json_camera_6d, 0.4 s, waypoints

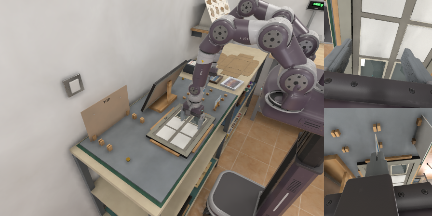R 276 -146 1211, -18 90 41, 84 36 -40, 1. L 155 77 1010, -2 78 63, -80 -39 46, 92. Base. Camera 758, 0 -79 -62
{"right": {"position": [0.276, -0.146, 1.211], "rotation": [0.505, -0.268, 0.820, 0.843, 0.356, -0.403], "gripper": 0.001}, "left": {"position": [0.155, 0.077, 1.010], "rotation": [-0.601, 0.494, -0.628, -0.799, -0.390, 0.457], "gripper": 0.092}, "base": [0.000, 0.000, 0.000]}

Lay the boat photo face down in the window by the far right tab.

{"right": {"position": [0.272, -0.144, 1.177], "rotation": [0.103, -0.347, 0.932, 0.963, 0.269, -0.006], "gripper": 0.000}, "left": {"position": [0.167, 0.043, 1.004], "rotation": [-0.782, 0.328, -0.530, -0.595, -0.647, 0.477], "gripper": 0.092}, "base": [0.000, 0.000, 0.000]}
